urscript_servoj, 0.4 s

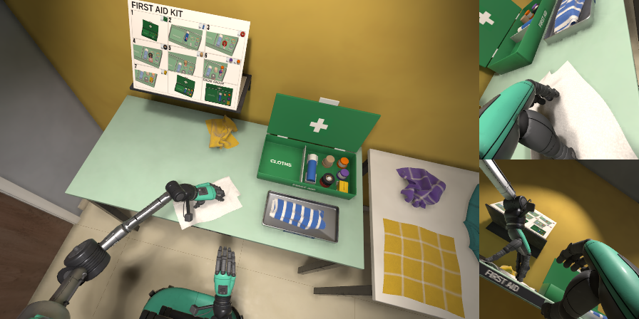R joints -6 38 -51 103 -120 -62 136, 388 -102 30, 94 18 -28, 27 5 96, 68, tips 15 5 124, 21 88 125, 4 89 125, -13 89 122, -27 89 109. L joints 51 17 -49 70 58 -57 -25, 584 8 13, 3 -3 -100, -55 84 -4, 96, tips 14 16 121, 21 -104 125, 4 -107 125, -13 -106 121, -28 -103 103. Torso joints 270. Base. Camera 271 -148 1019, 48 7 -87, 23 -97 5
servoj([-0.1134, 0.6692, -0.8958, 1.7914, -2.0951, -1.0840, 2.3686]) # right
rq_move(73) # right
set_thumb([0.015, 0.005, 0.124]) # right
set_index([0.021, 0.088, 0.125]) # right
set_middle([0.004, 0.089, 0.125]) # right
set_ring([-0.013, 0.089, 0.122]) # right
set_little([-0.027, 0.089, 0.109]) # right
servoj([0.8943, 0.2949, -0.8625, 1.2222, 1.0089, -0.9994, -0.4425]) # left
rq_move(0) # left
set_thumb([0.014, 0.016, 0.121]) # left
set_index([0.021, -0.104, 0.125]) # left
set_middle([0.004, -0.107, 0.125]) # left
set_ring([-0.013, -0.106, 0.121]) # left
set_little([-0.028, -0.103, 0.103]) # left
set_torso([0.270])
set_base([0.000, 0.000, 0.0000])

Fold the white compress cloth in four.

servoj([-0.1128, 0.6692, -0.8953, 1.7915, -2.0943, -1.0831, 2.3687]) # right
rq_move(72) # right
set_little([-0.028, 0.091, 0.109]) # right
servoj([0.9058, 0.2954, -0.8605, 1.1873, 1.1603, -1.0724, -0.7083]) # left
set_thumb([0.015, 0.013, 0.122]) # left
set_index([0.022, -0.106, 0.125]) # left
set_middle([0.004, -0.105, 0.125]) # left
set_little([-0.028, -0.104, 0.102]) # left
